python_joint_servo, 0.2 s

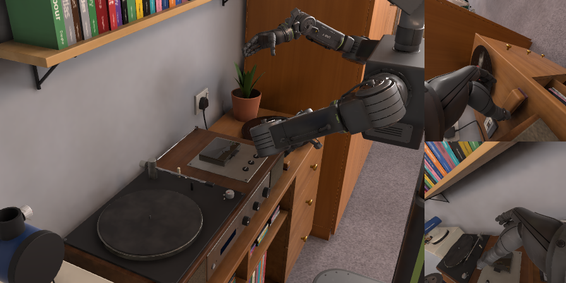R joints 58 55 -42 122 -101 47 -99, 505 -72 448, -5 91 -42, 100 5 -3, 81, tips 13 -10 103, 18 89 104, 3 90 105, -11 90 102, -24 88 86. L joints 61 5 -105 100 22 -58 12, 390 -140 66, 49 14 -86, 0 99 16, 66, tips 13 0 105, 18 -78 105, 3 -78 105, -10 -79 102, -23 -80 90. Torso joints 726. Camera -10 1252 905, 40 -77 -49, -89 -46 0
right.servo_j([1.017, 0.961, -0.724, 2.130, -1.758, 0.826, -1.721])
right.gripper.move(0.081)
right.move_thumb(0.013, -0.010, 0.103)
right.move_index(0.018, 0.089, 0.104)
right.move_middle(0.003, 0.090, 0.105)
right.move_ring(-0.011, 0.090, 0.102)
right.move_little(-0.024, 0.088, 0.086)
left.servo_j([1.061, 0.095, -1.830, 1.739, 0.393, -1.009, 0.217])
left.gripper.move(0.066)
left.move_thumb(0.013, 0.000, 0.105)
left.move_index(0.018, -0.078, 0.105)
left.move_middle(0.003, -0.078, 0.105)
left.move_ring(-0.010, -0.079, 0.102)
left.move_little(-0.023, -0.080, 0.090)
torso.move(0.726)

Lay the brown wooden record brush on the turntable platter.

left.servo_j([1.053, 0.099, -1.835, 1.713, 0.386, -0.982, 0.209])
left.move_middle(0.003, -0.079, 0.105)
left.move_little(-0.023, -0.080, 0.089)
